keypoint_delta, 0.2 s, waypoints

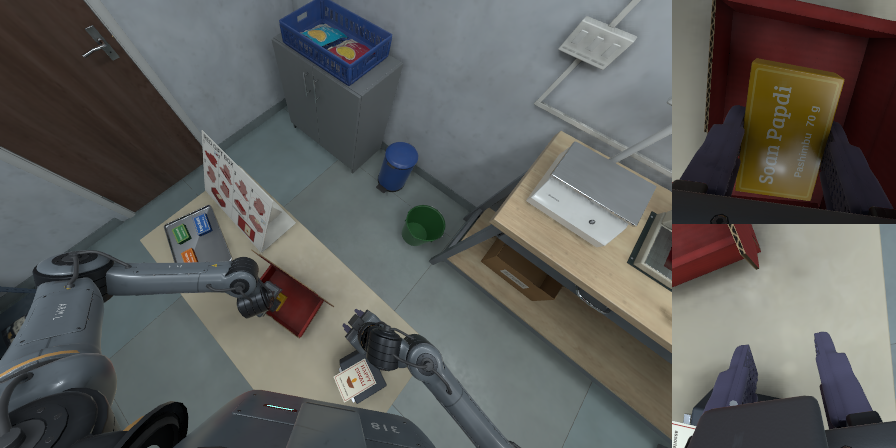R 53 753 -28, -25 94 23, 68 0 74, 45. L -220 810 46, -6 99 10, 55 -5 84, 54. Base. Head 9 69. Camera 916, 0 93 36, 100 0 0

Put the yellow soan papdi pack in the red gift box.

R500500500 L543501472497500497503500503 B500500500 E500500
